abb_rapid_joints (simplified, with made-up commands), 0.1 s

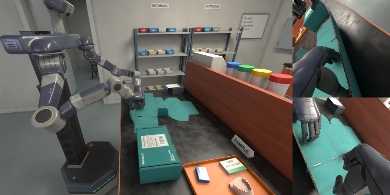R joints 65 56 -82 105 62 -60 -6, 497 -171 925, 10 8 -99, 77 63 13, 4, tips 17 24 106, 21 42 63, 6 44 75, -10 40 67, -21 39 60. L joints 39 52 -84 86 73 -59 -45, 481 38 835, 12 0 -99, -14 99 -2, 90, tips 13 7 124, 21 -99 125, 4 -98 125, -12 -100 122, -28 -99 105. Torso joints 581. Base. Camera 568 -870 1337, -3 90 -44, 100 2 -2
T_ROB_R: MoveAbsJ [64.8,56.0,-82.5,104.7,62.4,-60.0,-6.3], v10, fine, tool0;
T_ROB_R: g_MoveTo 3.8;
T_ROB_R: Set_thumb [16.8,23.9,106.5];
T_ROB_R: Set_index [20.9,41.5,63.3];
T_ROB_R: Set_middle [5.9,43.8,74.6];
T_ROB_R: Set_ring [-9.8,40.4,66.5];
T_ROB_R: Set_little [-21.4,38.7,59.7];
T_ROB_L: MoveAbsJ [38.6,52.4,-83.9,85.8,72.6,-59.1,-45.5], v10, fine, tool0;
T_ROB_L: g_MoveTo 90.4;
T_ROB_L: Set_thumb [13.1,6.7,124.4];
T_ROB_L: Set_index [21.0,-99.5,125.1];
T_ROB_L: Set_middle [3.8,-97.9,125.2];
T_ROB_L: Set_ring [-12.4,-99.9,121.6];
T_ROB_L: Set_little [-28.1,-99.4,104.9];
Set_torso [580.7];
Set_base [0.0,0.0,0.0];

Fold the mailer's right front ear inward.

T_ROB_R: MoveAbsJ [64.4,56.3,-82.2,104.4,62.8,-60.2,-6.4], v20, fine, tool0;
T_ROB_R: g_MoveTo 4.2;
T_ROB_R: Set_thumb [17.0,23.7,106.4];
T_ROB_R: Set_index [21.0,41.5,63.2];
T_ROB_R: Set_middle [6.4,43.8,74.4];
T_ROB_R: Set_ring [-9.8,40.4,66.7];
T_ROB_R: Set_little [-21.3,38.6,59.7];
T_ROB_L: MoveAbsJ [38.3,52.4,-83.4,85.6,72.5,-59.4,-45.5], v100, fine, tool0;
T_ROB_L: g_MoveTo 89.5;
T_ROB_L: Set_thumb [17.8,3.8,125.3];
T_ROB_L: Set_index [21.1,-99.4,125.0];
T_ROB_L: Set_middle [5.8,-102.9,126.2];
T_ROB_L: Set_ring [-12.5,-100.2,121.6];
T_ROB_L: Set_little [-28.1,-100.0,104.5];
Set_torso [579.5];
Set_base [0.0,0.1,0.0];
